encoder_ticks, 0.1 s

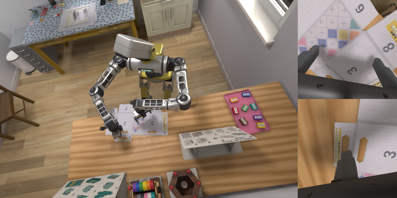R joints 84 25 -77 73 -102 93 -72, 561 -132 58, 12 3 -99, -87 -47 -12, 0. L joints 97 18 -96 102 -87 85 -50, 396 9 52, 4 0 -100, -72 69 -3, 110. Torso joints 336. Base. Camera 747 310 1178, -40 -23 -89, -21 96 -16
3005,2335,1173,2881,886,3104,1231,0,3150,2247,961,3210,1062,3015,1483,110,336,0,0,2048

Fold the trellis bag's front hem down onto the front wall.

3014,2238,1176,2696,850,3056,1339,0,3129,2169,967,3136,1072,3020,1316,110,336,0,0,2048
